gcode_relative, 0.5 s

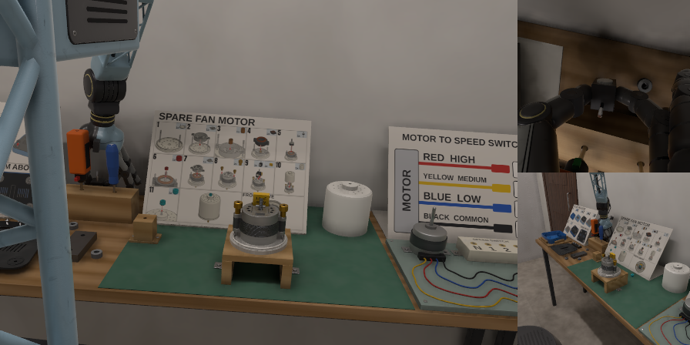R 838 236 847, 16 18 -97, 21 -97 -14, 26, tips 0 -26 175, 30 102 174, 0 23 178, -30 95 176. Base. Camera -286 -278 1285, 95 6 -32, 9 -99 6

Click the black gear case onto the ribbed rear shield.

G91 G1 X0.4 Y-0.3 Z7.0 A0.0 B0.0 C0.0 S11.2
